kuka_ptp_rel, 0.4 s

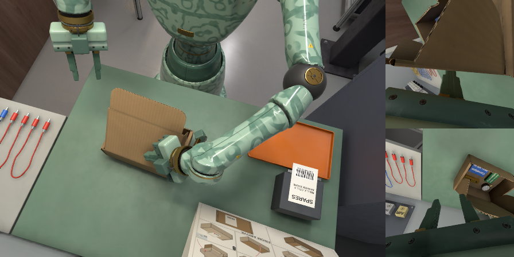R joints 110 44 -90 124 106 -100 78, 492 -144 1029, 44 7 -90, -52 83 -19, 40. L joints 86 27 -86 64 141 -69 8, 608 57 906, 0 -72 -70, 55 58 -60, 0. Torso joints 281. Base. Camera 741 188 1591, -34 -6 -94, -33 94 6

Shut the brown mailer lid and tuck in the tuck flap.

R: PTP_REL {A1 3.14, A2 -5.99, A3 1.47, A4 1.79, A5 1.19, A6 -2.91, A7 -7.09}
L: GRIP(0.4)
